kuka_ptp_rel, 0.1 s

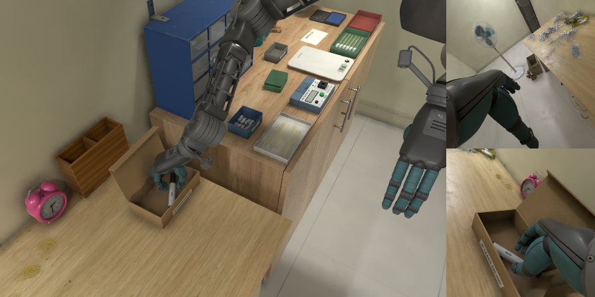R joints 8 57 -32 84 16 -60 88, 477 -549 3, 0 -1 -100, 54 -84 1, 24, tips 15 27 124, 24 66 125, 7 67 125, -10 41 65. L joints 79 18 -84 114 44 -98 90, 457 -47 315, 0 0 -100, -100 0 0, 96, tips 15 12 123, 21 -106 124, 4 -106 125, -13 -107 122. Torso joints 441. Base. Camera 934 -108 786, -60 -36 -72, -51 86 -1

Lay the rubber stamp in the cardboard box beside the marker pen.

R: PTP_REL {A1 -0.55, A2 3.20, A3 -0.12, A4 4.25, A5 1.99, A6 -2.16, A7 0.85}
R: GRIP(34.3)
L: PTP_REL {A1 0.00, A2 0.06, A3 0.01, A4 0.07, A5 0.02, A6 -0.03, A7 -0.01}
